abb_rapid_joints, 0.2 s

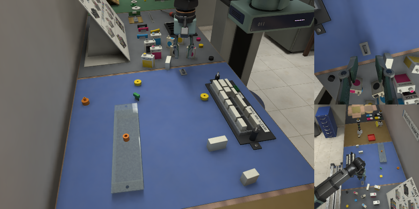R joints 57 97 85 87 1 -97 -43, 396 -524 84, 1 0 -100, -24 -97 0, 34. Torso joints 567. Base. Camera 1093 -734 480, -74 11 -66, 17 98 -2
MoveAbsJ [56.7,97.0,84.7,86.9,0.5,-96.8,-43.0], vmax, fine, tool0;
g_MoveTo 34.0;
Set_torso [567.2];
Set_base [0.0,0.0,0.0];

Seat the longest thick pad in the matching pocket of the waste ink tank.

MoveAbsJ [61.9,96.7,87.0,89.1,0.0,-96.5,-43.7], vmax, fine, tool0;
Set_base [-0.3,0.0,0.0];
